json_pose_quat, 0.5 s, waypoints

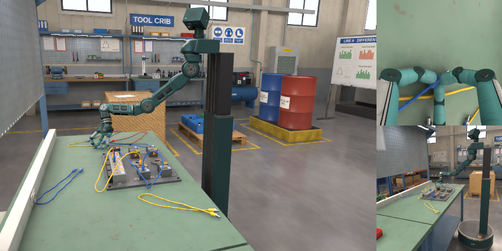R 647 -70 857, 49 10 -87, 68 -67 31, 10, tips 0 -14 137, 9 5 135, -14 8 137. Base. Camera 682 1664 1414, -33 -91 -24, -94 33 2
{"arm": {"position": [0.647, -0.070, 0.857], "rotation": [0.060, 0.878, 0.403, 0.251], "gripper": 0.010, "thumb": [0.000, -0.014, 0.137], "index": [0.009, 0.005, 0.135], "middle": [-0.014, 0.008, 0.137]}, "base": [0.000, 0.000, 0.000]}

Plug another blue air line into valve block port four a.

{"arm": {"position": [0.647, -0.070, 0.863], "rotation": [0.059, 0.878, 0.403, 0.251], "gripper": 0.000, "thumb": [0.000, -0.007, 0.132], "index": [0.002, 0.001, 0.131], "middle": [-0.004, 0.002, 0.131]}, "base": [0.000, 0.000, 0.001]}
